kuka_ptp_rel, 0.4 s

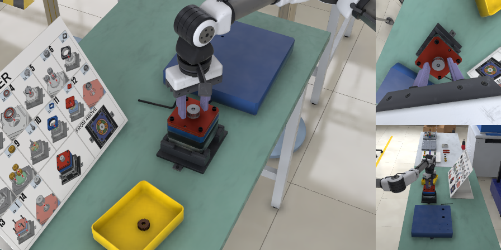R joints 21 102 -87 95 103 -91 102, 709 248 121, 0 1 -100, 45 89 1, 44. Torso joints 615. Camera 203 979 1024, 39 -55 -73, -81 -59 1

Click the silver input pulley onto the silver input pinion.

PTP_REL {A1 0.18, A2 3.10, A3 2.44, A4 -1.15, A5 3.24, A6 -2.36, A7 -0.52}
GRIP(60.9)
SET_torso({t1 -0.9})
